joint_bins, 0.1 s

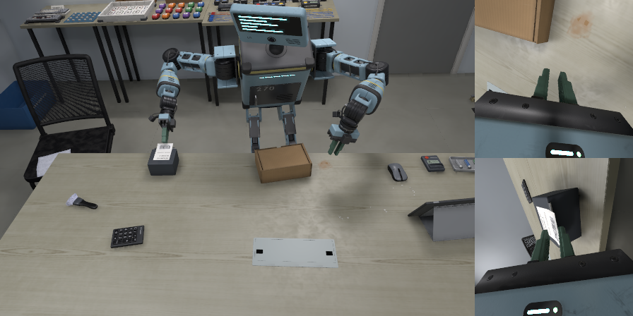R joints 125 129 -113 128 -132 14 -60, 370 -571 93, 88 -10 -47, -47 4 -88, 18. L joints 135 33 -100 73 -66 78 41, 627 174 160, 1 -30 -95, -6 95 -30, 18. Torso joints 316. Base. Camera 1760 -235 1169, -75 0 -66, 6 100 -6

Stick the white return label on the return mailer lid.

128 128 128 128 128 128 128 0 128 128 128 128 128 128 128 42 128 128 128 128
